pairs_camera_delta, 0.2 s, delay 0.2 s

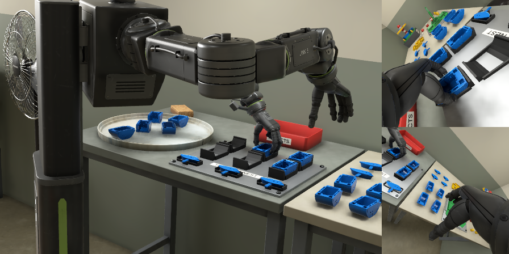R 300 -15 1212, -4 96 27, 73 -16 67, 81, tips 13 -10 103, 18 89 104, 3 90 105, -11 90 102, -24 88 86. L 235 66 1701, -6 96 27, -80 -20 56, 43, tips 13 -10 105, 20 -65 106, 5 -65 106, -8 -36 47, -18 -35 43. Base. Camera 553, 4 -96 -27

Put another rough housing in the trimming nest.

R: position x=+0 y=+0 z=+0 thumb thumb_x=+0 thumb_y=+0 thumb_z=+0 | L: position x=+0 y=+0 z=+0 grip=+12 thumb thumb_x=+0 thumb_y=+7 thumb_z=+0 index index_x=+0 index_y=-8 index_z=+0 middle middle_x=+0 middle_y=-8 middle_z=+0 ring ring_x=+0 ring_y=+1 ring_z=+1 little little_x=+1 little_y=+1 little_z=+1 | base forward=+0 left=+0 turn_left=+0.0
